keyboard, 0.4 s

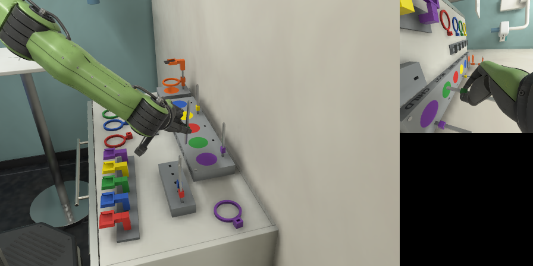R -41 481 774, 66 63 40, -48 -4 87, 2, tips 16 34 124, 17 59 125, 7 45 63, -10 43 55. Base. Camera 602, 0 54 84, 100 0 0

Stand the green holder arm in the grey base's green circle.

> a1 s2 x2 B 0 0 3.6
